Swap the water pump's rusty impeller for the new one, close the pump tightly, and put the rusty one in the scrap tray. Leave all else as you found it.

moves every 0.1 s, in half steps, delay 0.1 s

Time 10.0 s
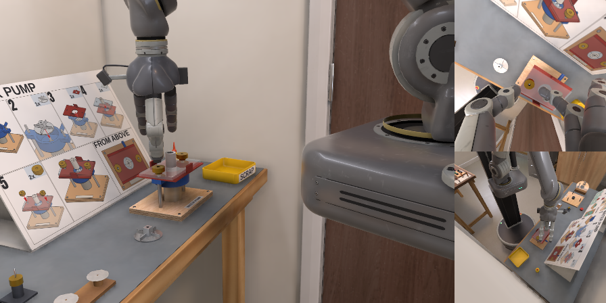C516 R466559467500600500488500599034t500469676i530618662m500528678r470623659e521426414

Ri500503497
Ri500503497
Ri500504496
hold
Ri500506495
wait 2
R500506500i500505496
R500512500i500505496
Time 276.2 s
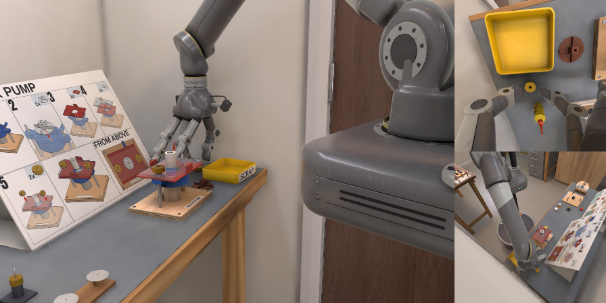C516 R481583533500600500439500420036t500469676i530625657m500529678r470624657e532457470

R500516500
R500516500
R500512500
R500508500
hold
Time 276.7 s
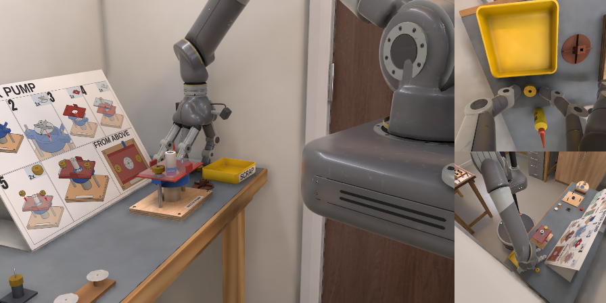C516 R481588533500600500439500420036t500469676i530625657m500529678r470624657e531460471

hold
Rt500505500m500496501
hold
Rt500505500m500495500
Rt500505500m500494500
Rt500505500m500494500
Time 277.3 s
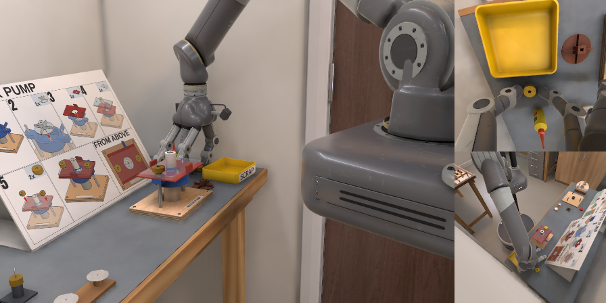C516 R481588532500600500439500420028t500473676i530625657m500525678r470624657e531460471

Rt500505500m500495500
Rt500505500m500494500
Rt500502499m500497499
Rt500505498i500496503m500491497r500496503
Rt500508496i500493506m500486494r500493506
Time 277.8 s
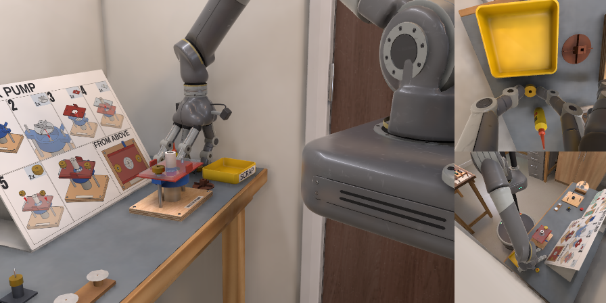C516 R481588533500600500439500420020t500477676i530624658m500521678r470624658e531460471

Rt500509496i500492506m500485494r500492506
R500498500t500510497i500492506r500492506
R500494500i500492506r500492506
R500488500t500509497i500492505r500492505
R500478498i500492505m500485495r500492505
